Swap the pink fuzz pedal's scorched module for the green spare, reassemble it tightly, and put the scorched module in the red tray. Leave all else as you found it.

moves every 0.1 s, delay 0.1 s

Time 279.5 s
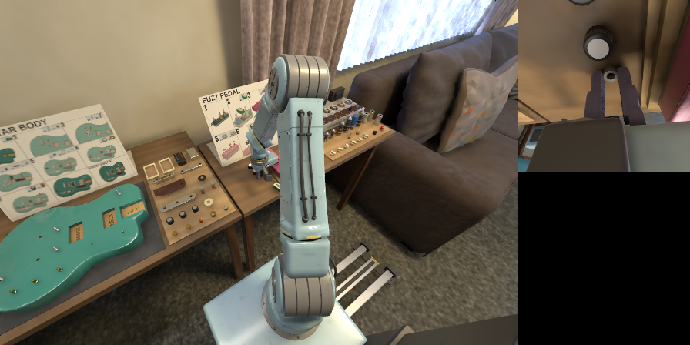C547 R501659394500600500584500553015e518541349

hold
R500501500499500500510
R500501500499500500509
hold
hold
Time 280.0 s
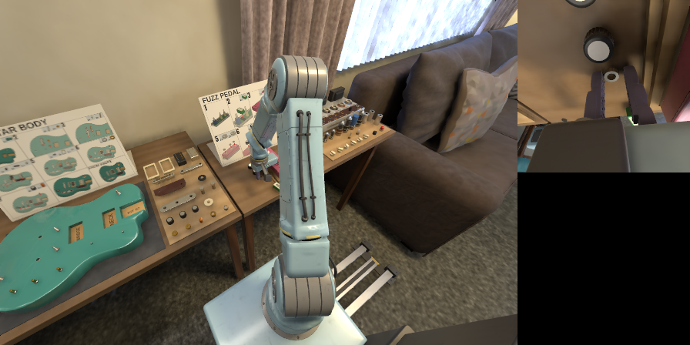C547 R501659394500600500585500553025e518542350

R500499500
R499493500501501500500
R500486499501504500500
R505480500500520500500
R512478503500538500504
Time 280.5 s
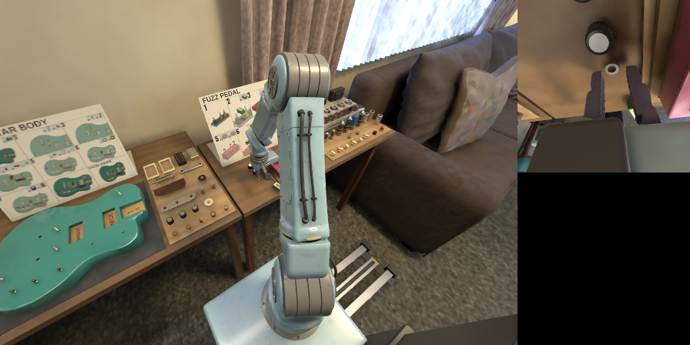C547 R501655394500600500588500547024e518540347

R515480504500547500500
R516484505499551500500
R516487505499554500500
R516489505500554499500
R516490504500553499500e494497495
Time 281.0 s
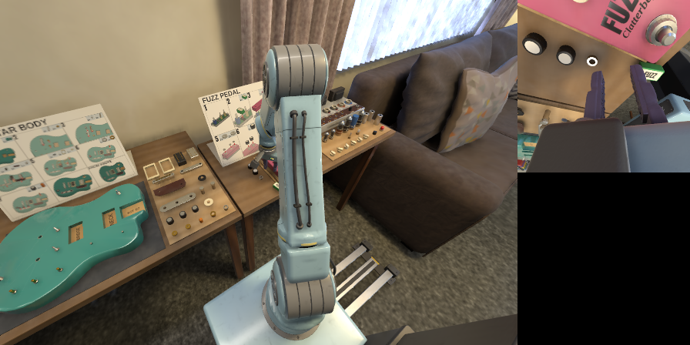C547 R510645396500600500590500455028e515535341

R517491505500553500500
R518492505500553500500
R517493505500554500500
R517494504499554499500
R517496504499554499500
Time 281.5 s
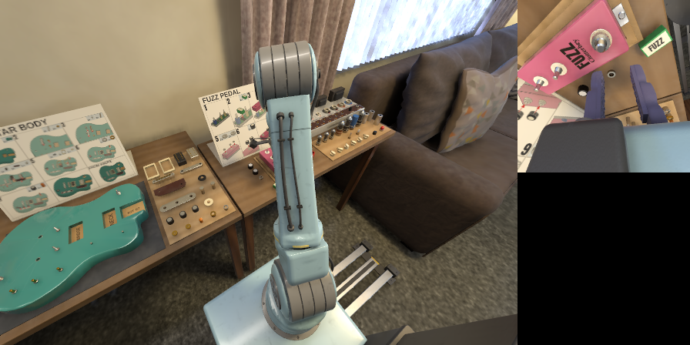C547 R520640398500600500508500400028e511534339

R516498505500552500500
R516500505500550500500
R513505503500539500500
R508511502500526499500
R504514501500513499500
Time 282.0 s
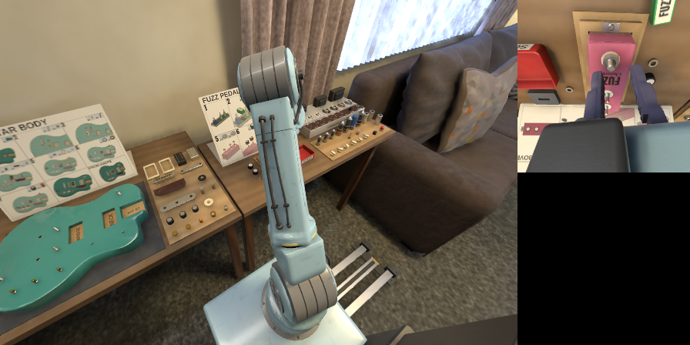C547 R528641400500600500428500430028e505537342

R501515500500504500500
R500510498
R498503498500499500472
hold
hold
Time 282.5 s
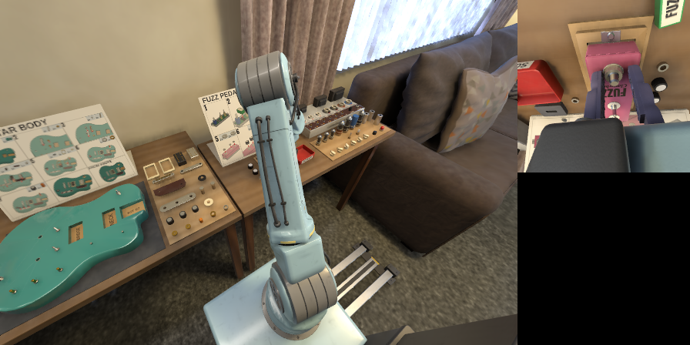C547 R528646400500600500424500435022e503540345

hold
R500500500
hold
hold
hold
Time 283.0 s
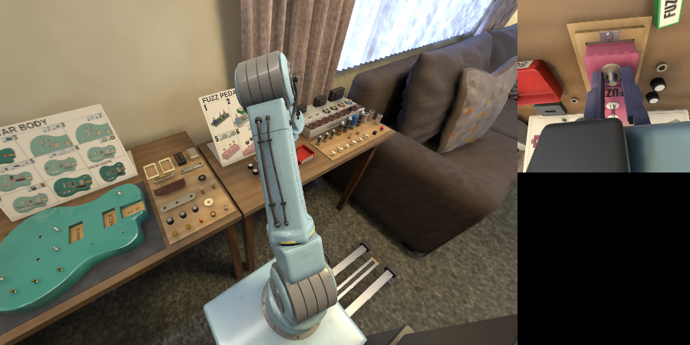C547 R527646400500600500424500435018e503540345

R499500501500488500500
R498500502500473500500
R497500502500459501500
R497500501500448501500
R496500500500442501500e525495498
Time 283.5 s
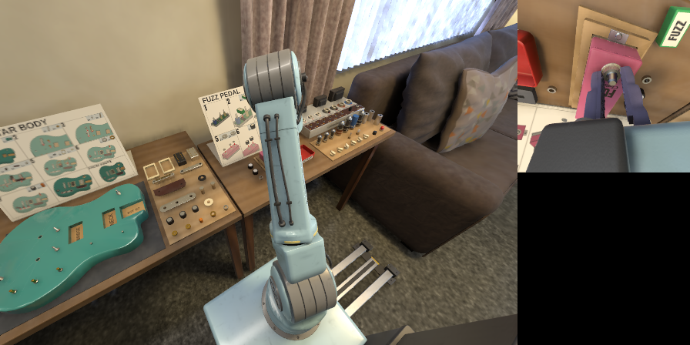C547 R526646401500600500463500407018e507539345

R496500499500442501500
R496500498500442501500
R496500497500442500500
R497500496500442500500
R497500495500441501500
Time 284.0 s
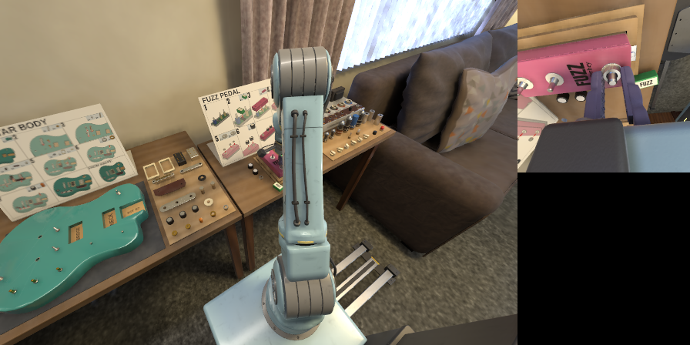C547 R524646400500600500567500425018e518536343

R498500494500441501500
R499500493500442501500
R501500493500442501500
R502500493500443500500
R503500494500443500500
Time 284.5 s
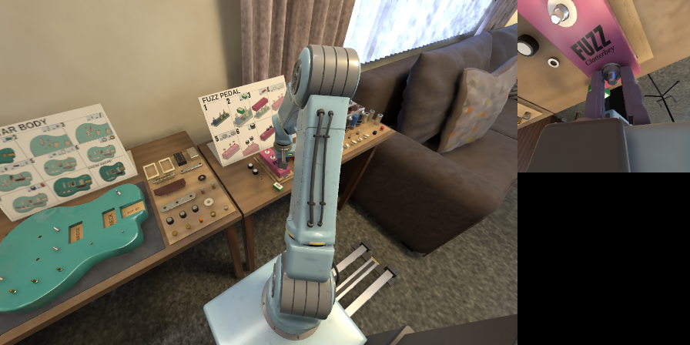C547 R523646398500600501596500528018e529535342

R504500494499442500500
R505500495499443500500e525503498
R506500496499442501500e527504499
R506500497500443501500
R506500498500444501500
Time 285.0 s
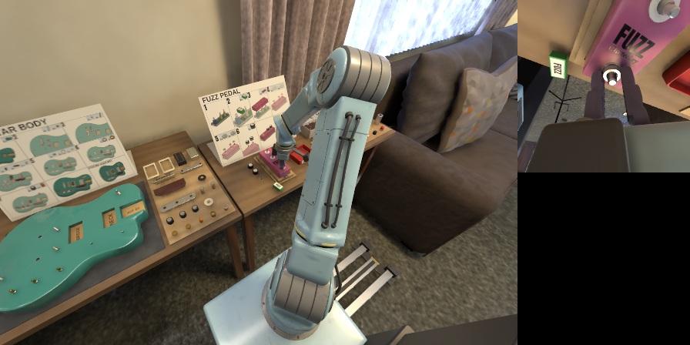C547 R525646396500600500517500599018e541537341

R506500500500445500500
R506499501500446500500
R505499501500454500500
R504499501500466500510
R503499500500480500508
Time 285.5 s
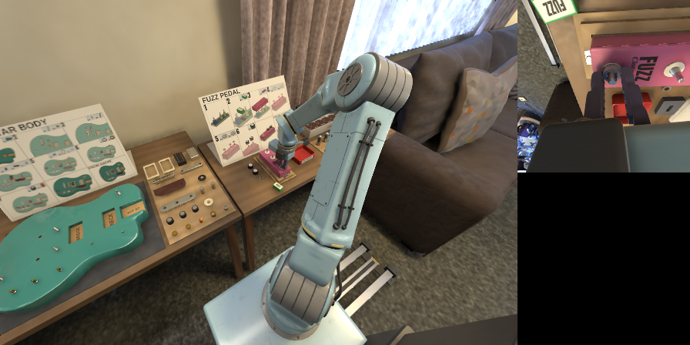C547 R527646397500600500428500570018e551540341

R502500500
hold
hold
R500500498499510500500
R500500496499523500500
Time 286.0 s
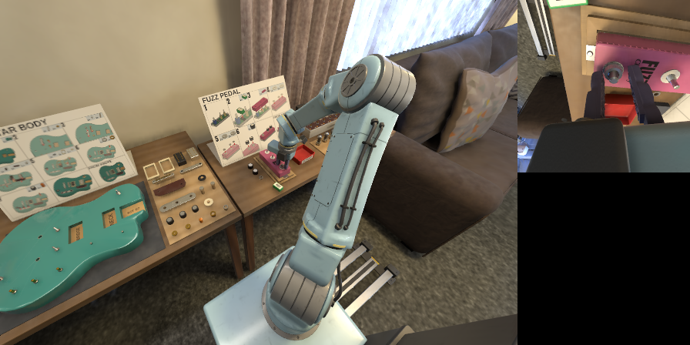C547 R527646397500600500422500562026e553540342

R499500495500537500500
R496500496500547500500
R494500498500553499500
R494500499500555499500
R494499500500556499500e481495500
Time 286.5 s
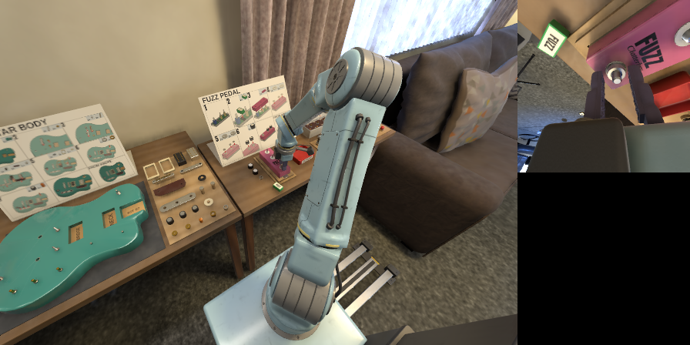C547 R526646395500600500492500600026e545537341

R494500502500557499500
R494500504500558499500
R495500504500558500500
R497500505500558500500
R498500506499558499500
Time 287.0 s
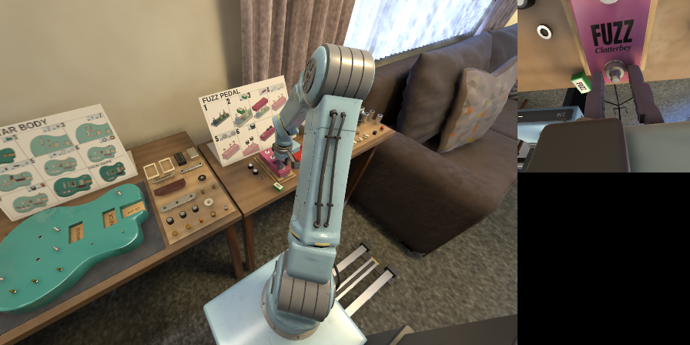C547 R523646397499600500586500552026e534535341

R498500506499558499500
R500500506500558499500
R502500506500557499500
R502500506500558500500
R504500505500558500500
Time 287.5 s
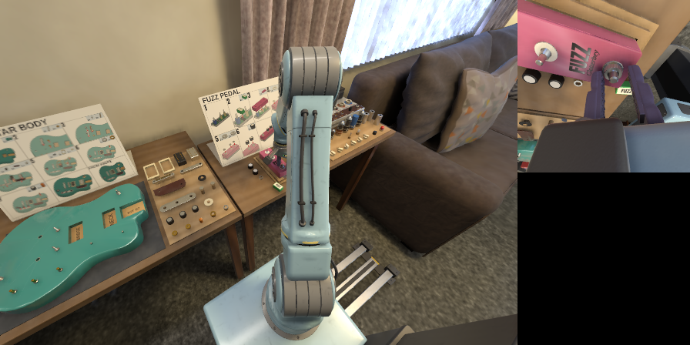C547 R523646400500600500584500445026e522536343

R505500504500558499500e485503503
R506500503499559499500
R507501501499557500500
R506501500500558500500
R506500498500558499500
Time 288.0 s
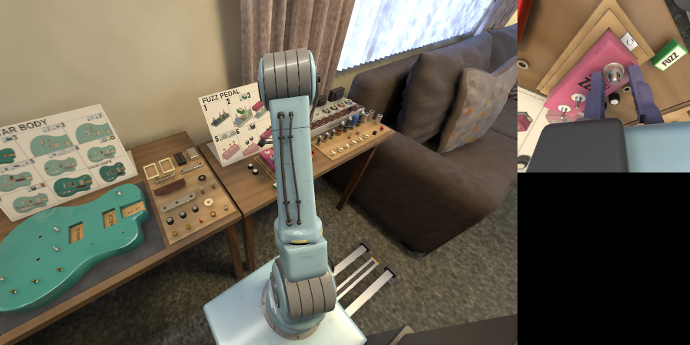C547 R526646401500600500487500401026e513538345

R504499497500551500500
R501500496500539500500
R500501496500524500474
R500500498500510500500
R500500499500502500500
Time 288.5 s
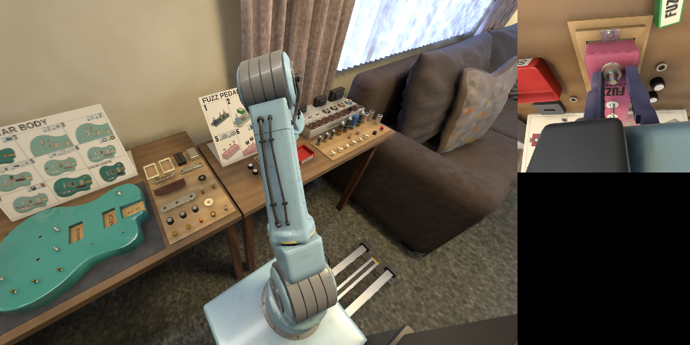C547 R527646400500600500424500435020e504539345

hold
hold
hold
hold
hold
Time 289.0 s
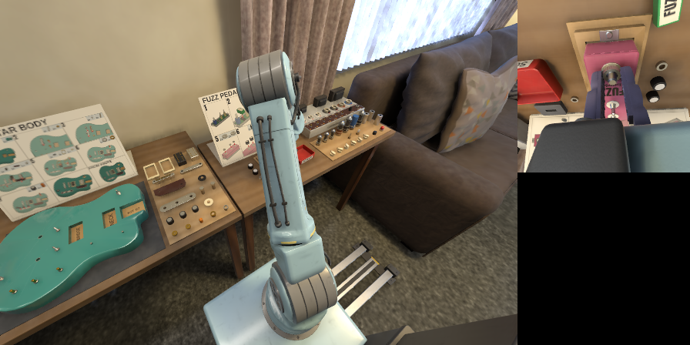C547 R527646400500600500424500435018e504539345

R500500500500487500500
R499500501500473500500
R498500501500459500500
R497500501500447500500
R496500500500442500500
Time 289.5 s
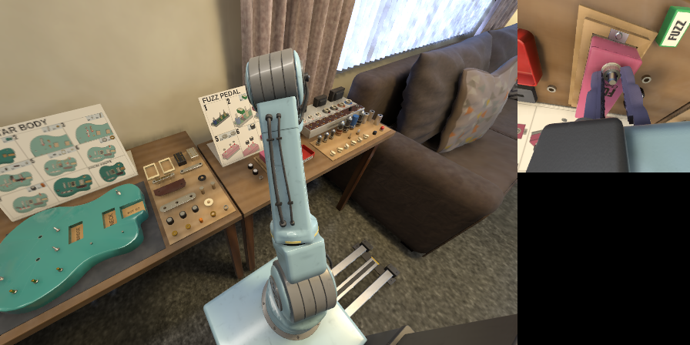C547 R526646400500600500462500408018e508538344

R496500499500441500500
R496500498500440500500
R496500497500440501500e523497497
R497500496500440501500e524497497
R497500495500441500500e521497497
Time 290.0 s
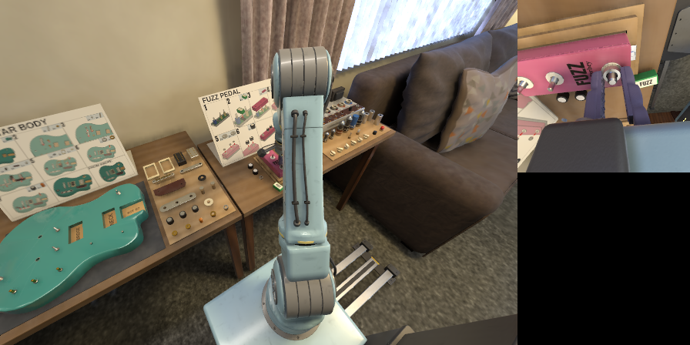C547 R524646400500600500566500425018e518536343

R498500494500440500500
R499500494500441501500
R501500493500442501500
R502500493500441501500
R503500494500441501500
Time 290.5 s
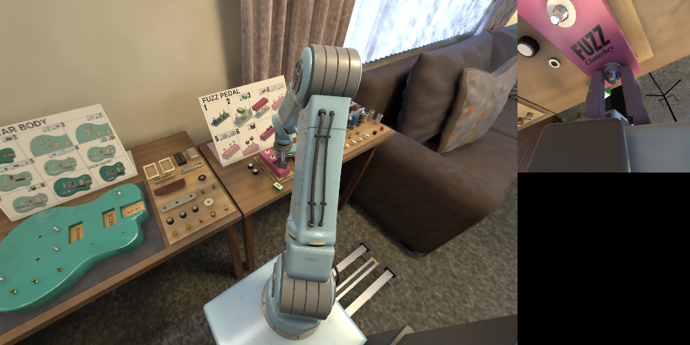C547 R523646398500600501596500528018e529535342

R504500494499441500500
R505500495499441500500
R506500496500442501500
R506500497500443501500
R506500499499444500500
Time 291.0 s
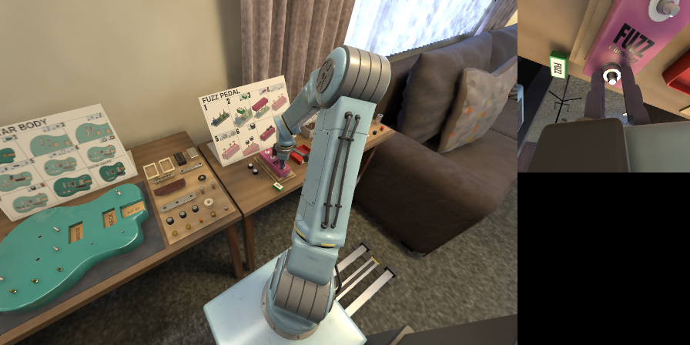C547 R525646396500600501517499599018e540536341

R506500500499445500500
R506500501500445500500
R505500501500453500500
R504500501500464501510e518507501
R503500501500478500508e513505500
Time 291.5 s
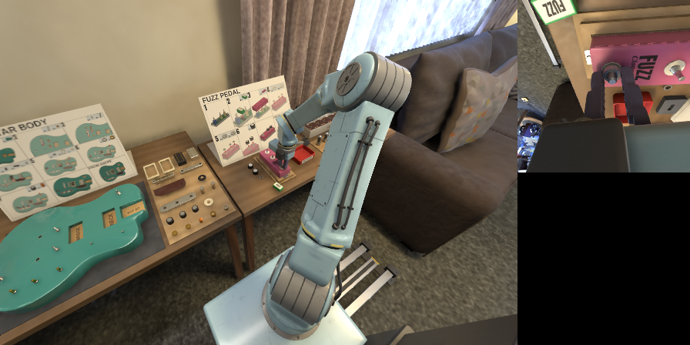C547 R527646397500600500429500571018e550539341

R502500500500492500500
hold
R500500500500501500500
R500500498500510500500
R500500496500522500500
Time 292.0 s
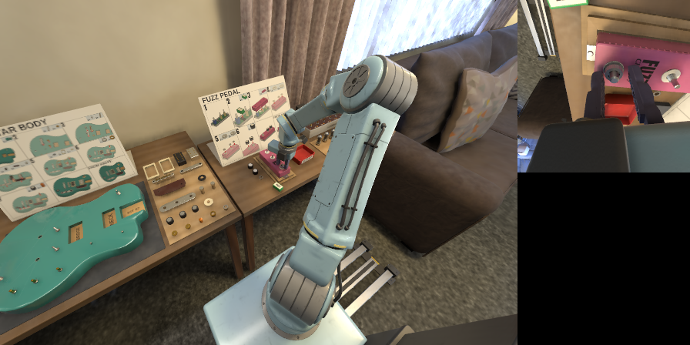C547 R528646397500600500422500563026e554541341

R499499496500536500500
R496500497500547500500
R494500498499553499500
R494500499499555499500
R494499501500557499500
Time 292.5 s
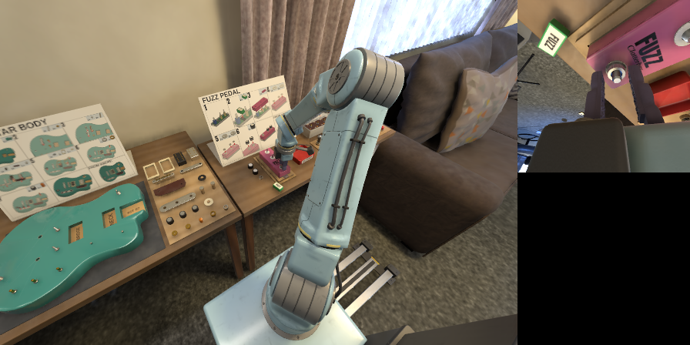C547 R526646395500600499491501600026e546537341

R494500501500558499500
R494500503500559499500
R495500504500558499500
R496500505500558500500
R497500506500559500500
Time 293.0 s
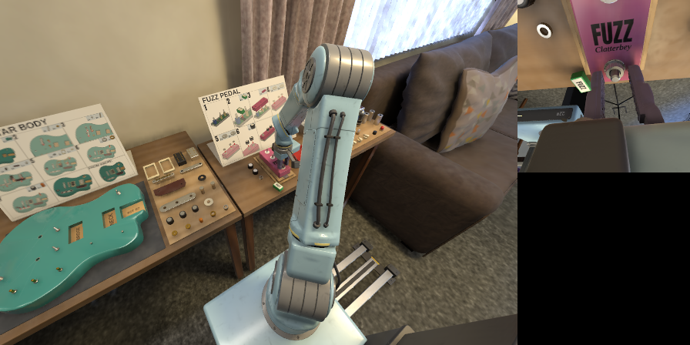C547 R523645397500600500585500553026e533535341

R499500507500559499500
R500500507500558499500
R501500506499557499500e485502504
R503500505499558500500e486503504
R505501505500559500500
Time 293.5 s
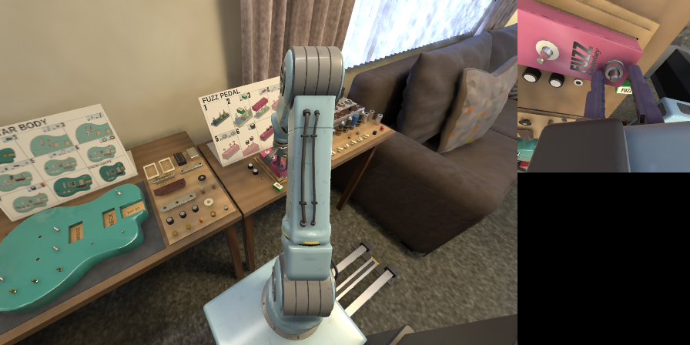C547 R523645400500600500584500446026e523536343

R505500504500558499500
R506500503500558499500
R506500501500557500500
R506500499500558500500
R506501498499559500500
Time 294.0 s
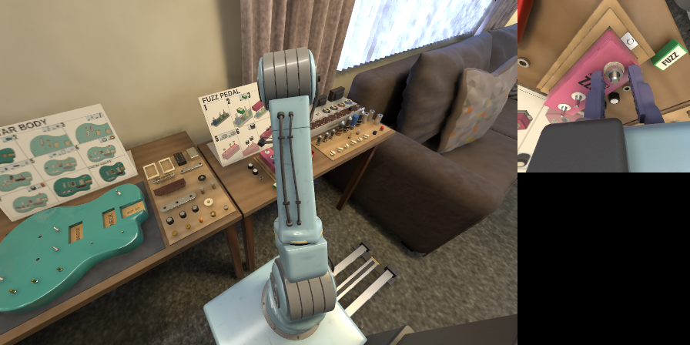C547 R526645401500600500488500401026e513537344

R504501497499552500500
R502500496500539499500
R500500496500525499474
R500500498500510500500e500499499
hold
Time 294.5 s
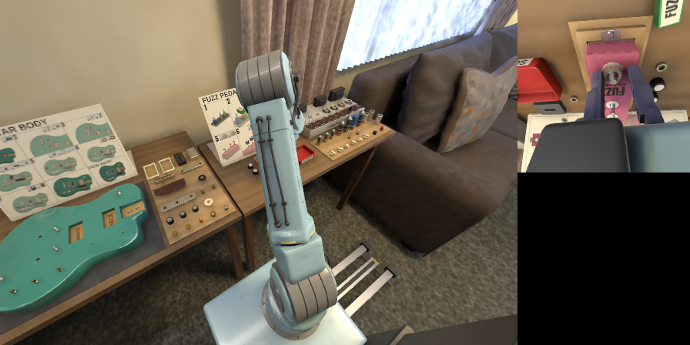C547 R528646400501600500424500435024e504539344

hold
hold
hold
hold
hold
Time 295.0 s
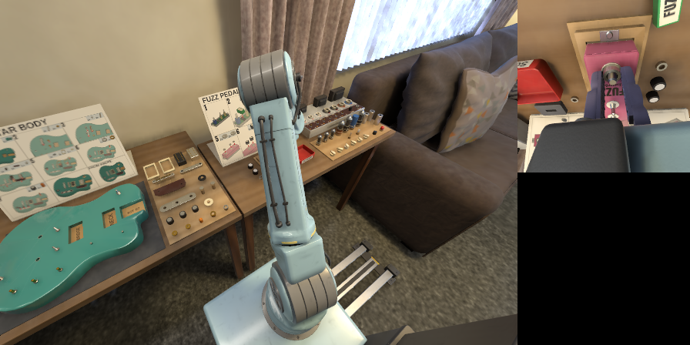C547 R527646400500600500424500435018e504539344

R499500501500488500500
R499500501500473500500
R497500502500458500500
R496500501500447501500
R496500500500443501500
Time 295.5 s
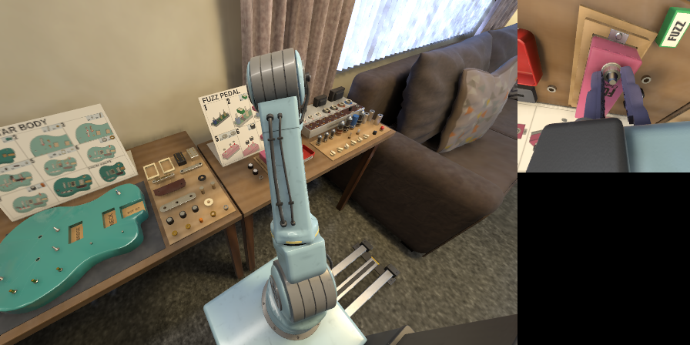C547 R526646401500600500463500407018e508538344

R495500499500443500500
R495500498500442500500
R496500497500442501500
R496500496500441501500
R497499495500441500500
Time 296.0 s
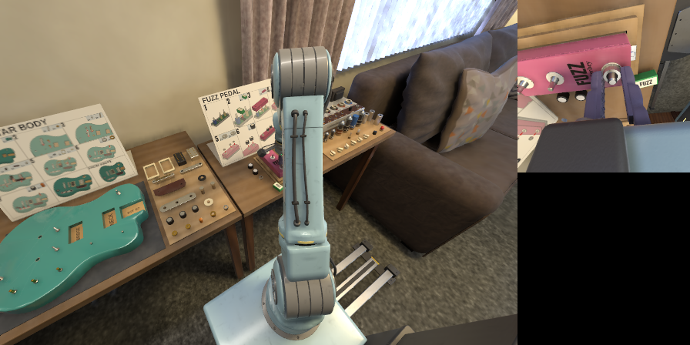C547 R524646400500600500567500426018e518536343

R498499494500442500500
R499499493500442501500e523498497
R501499493500443501500e524499497
R502499493499442501500e522500497
R503499494499442500500e522501498
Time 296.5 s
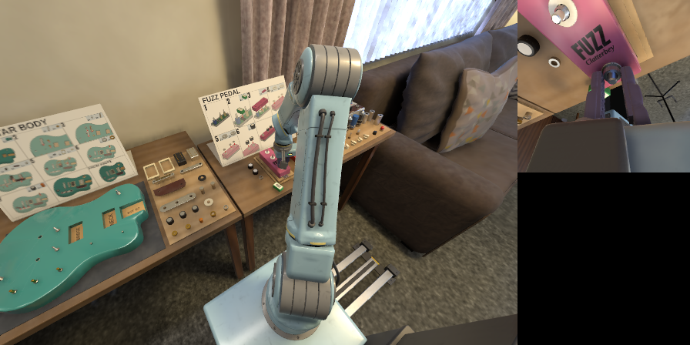C547 R523646398500600501596500528018e529535342

R504499494500442500500e522501498
R505499495500443501500
R506499496499442501500
R507499497499443500500
R507499498500445500500
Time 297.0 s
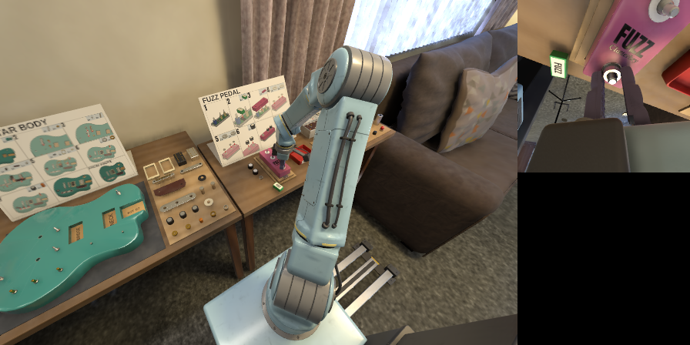C547 R525646396500600500517500598018e541537341

R506499500500444500500
R506499501500446500500
R505499501500453500500
R504499501500465500510
R503499501500480500508
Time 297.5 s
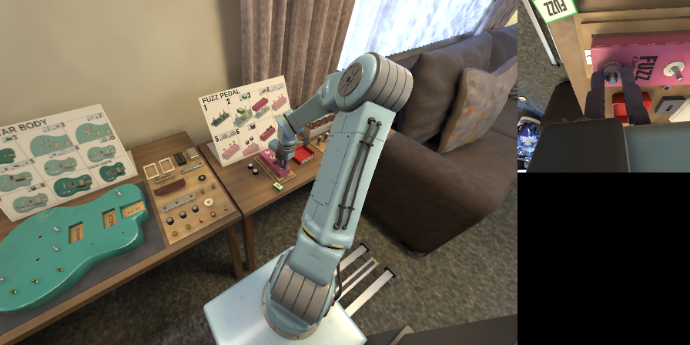C547 R527646396500600500433500574018e551540341

hold
hold
hold
R500501498499510500500
R501501496499523500500
